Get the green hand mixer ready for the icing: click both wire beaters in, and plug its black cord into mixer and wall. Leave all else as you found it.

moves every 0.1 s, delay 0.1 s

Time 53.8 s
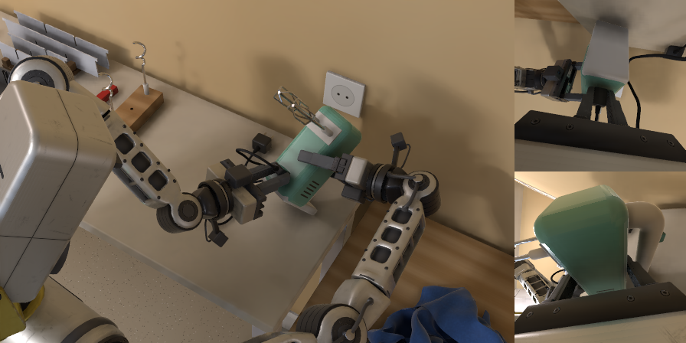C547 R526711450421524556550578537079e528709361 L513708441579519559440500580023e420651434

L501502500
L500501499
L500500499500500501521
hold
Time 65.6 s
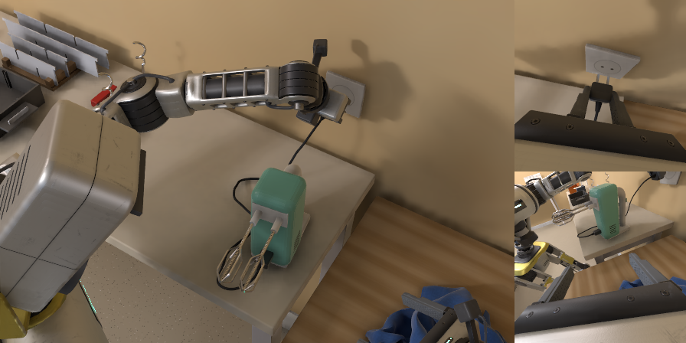C547 R548712368436540565571500570101e525713298 L538703478535576555584500446035e451684460

L506500510
L506500510
L506500509
L508500513
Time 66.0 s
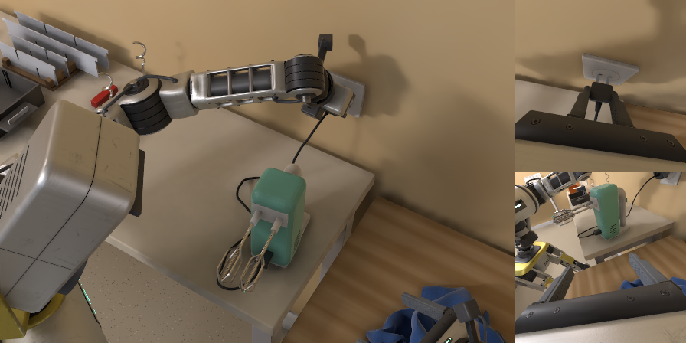C547 R548712368436540565571499570101e525713298 L539703480534577554584501446035e453683458

L510500518502500498500
L506500515
L505500514
L506501515
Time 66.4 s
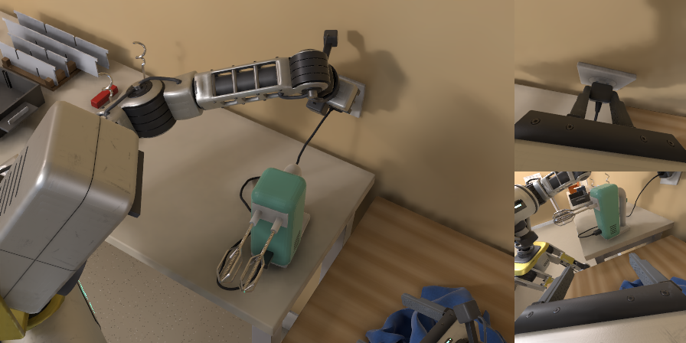C547 R548712368436540565571499570101e525713298 L542703483534578553584500446035e455682455

L506501516
hold
hold
hold
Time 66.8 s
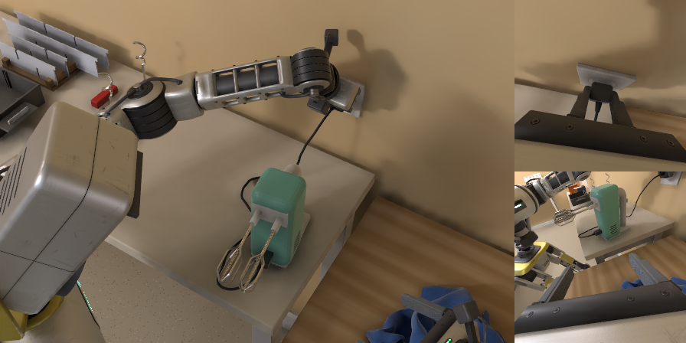C547 R548712368436540565571499570101e525713298 L542703483534578553584500446035e455682455

hold
L505501515
L506501515
hold
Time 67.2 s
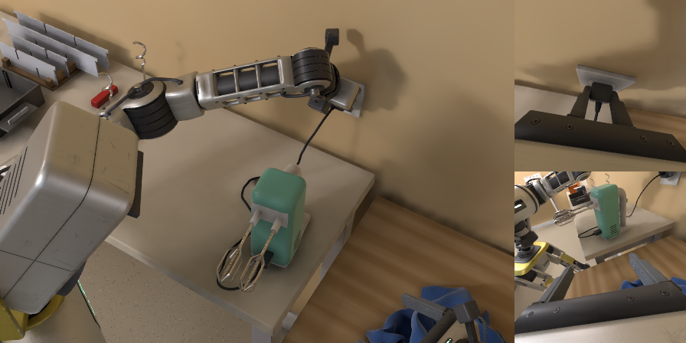C547 R548712368436540565571499570101e525713298 L542703484534577553584500446035e455682454

L506501515
hold
hold
L506501515
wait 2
L505501515
L505501514
L503501512
